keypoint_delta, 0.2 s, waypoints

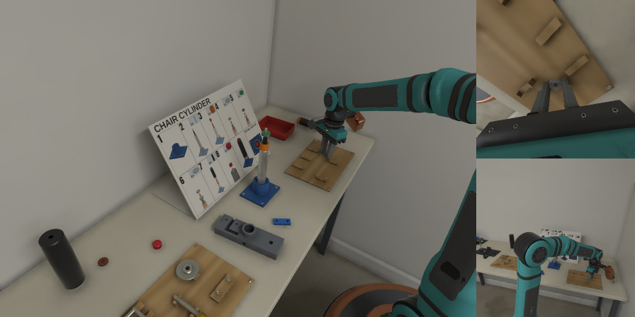R 352 657 925, 0 100 0, -43 0 90, 23. Base. Camera 1455, 2 60 80, 100 -3 0

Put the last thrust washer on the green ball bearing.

R498472498489499521509499479 B500500500
